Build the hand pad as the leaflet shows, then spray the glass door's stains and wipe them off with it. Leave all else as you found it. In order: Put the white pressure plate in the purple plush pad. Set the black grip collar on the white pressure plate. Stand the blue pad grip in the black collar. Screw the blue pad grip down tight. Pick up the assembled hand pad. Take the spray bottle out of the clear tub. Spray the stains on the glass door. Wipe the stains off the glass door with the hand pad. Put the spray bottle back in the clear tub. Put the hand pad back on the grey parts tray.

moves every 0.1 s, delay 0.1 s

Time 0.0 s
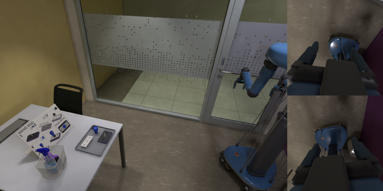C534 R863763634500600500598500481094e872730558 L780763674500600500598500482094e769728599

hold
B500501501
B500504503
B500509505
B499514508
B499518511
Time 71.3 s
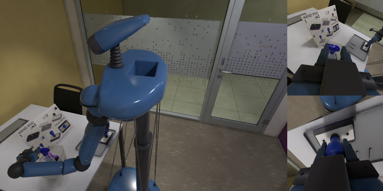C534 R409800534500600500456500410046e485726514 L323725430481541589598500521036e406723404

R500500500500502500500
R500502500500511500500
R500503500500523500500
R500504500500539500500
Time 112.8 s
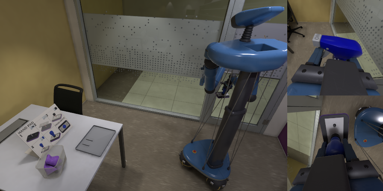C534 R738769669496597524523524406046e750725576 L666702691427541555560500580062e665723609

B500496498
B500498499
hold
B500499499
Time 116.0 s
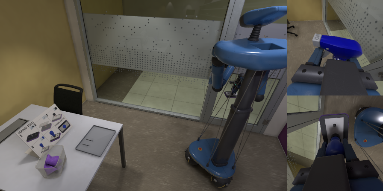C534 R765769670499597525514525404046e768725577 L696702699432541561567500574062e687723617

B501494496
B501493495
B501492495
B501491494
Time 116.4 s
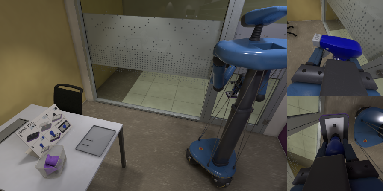C534 R769769670499597525513524404046e771725577 L700702700433541562568500573062e690723619

B501491494
B501490493
B501490493
B501490493
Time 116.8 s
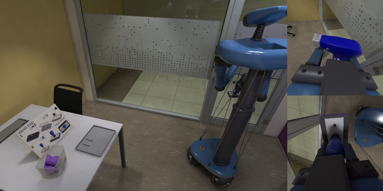C534 R775769670500597525511525404046e774725577 L706702701434541564570500572062e694723620

B501490493
B502490493
B502490494
B501491494
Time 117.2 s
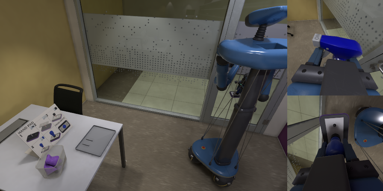C534 R782769670500597525509525403046e780725577 L714702703436541565571500570062e701723622

B500492494
B501493495
B501493496
B501494496
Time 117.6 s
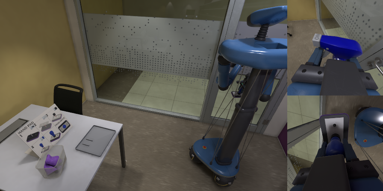C534 R786769670500597525507525403046e783725577 L719702704437541566572500569062e704723623

B500495497
B500497498
hold
B501499499
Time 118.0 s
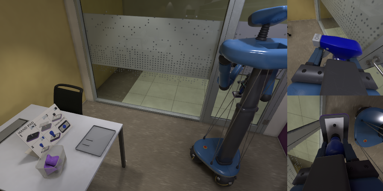C534 R789769670501597525507524403046e784725576 L722702704437541566573500569062e706723623

hold
B500498499
B500497498
B500495496
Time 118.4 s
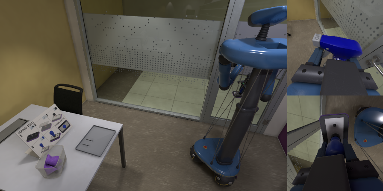C534 R789769670501597525506524403046e785725576 L722703704438541567573500568062e707723624

B501494496
B501493496
B501492495
B501492494
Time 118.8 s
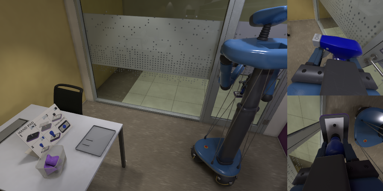C534 R793769670501597525505525403046e787725576 L727702705438541567574500567062e710723624

B501491494
B501490493
B501490493
B501490493
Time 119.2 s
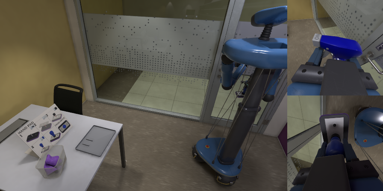C534 R800769669502597525503525403046e792725576 L734702706440541569575500566062e716723626

B501490493
B501490493
B502490493
B502491494
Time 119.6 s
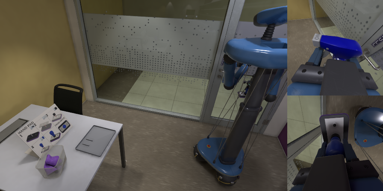C534 R805769668502597525501525403046e795725575 L740702706441541570577500564062e720723627

B501491494
B500492495
B501493495
B501494496
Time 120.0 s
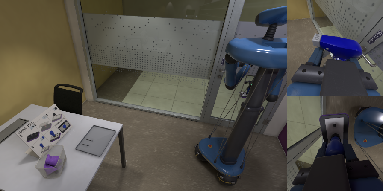C534 R811769668502597524499525403046e800725575 L747702707443541571578500563062e725723628

B501495497
B500497498
B500498498
hold
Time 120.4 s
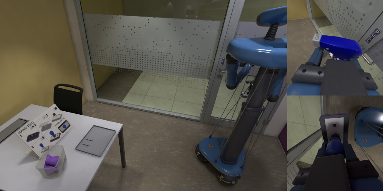C534 R813769668503597524499524403046e801725575 L749703707443541571578500562062e727723628

B500499499
B500497498
B501494497
B501492495
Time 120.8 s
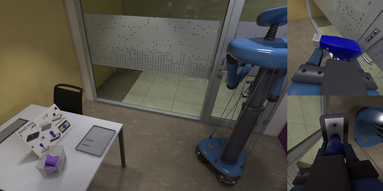C534 R814769667503597525498525403046e802725575 L751702707444541572579500562062e729723628

B501490493
B502488491
B502486491
B502485490
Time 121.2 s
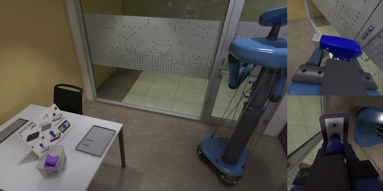C534 R822769666503597524496525403046e807725574 L759702708445541573580500560062e735723629

B501485490
B502484489
B502484489
B502484489
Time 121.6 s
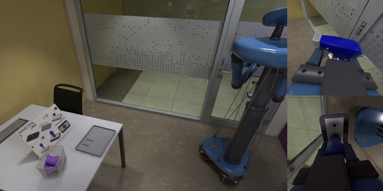C534 R832769664504597524492525403046e814725573 L770702708448541575582500557062e743723631

B501486490
B501487491
B502488492
B502490493
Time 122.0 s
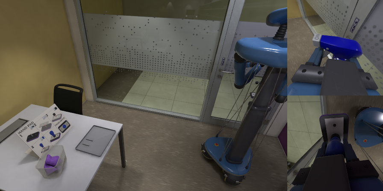C534 R839769663505597524490524404046e818725571 L779702708450541576584500555062e749723631

B501492495
B500494496
hold
hold
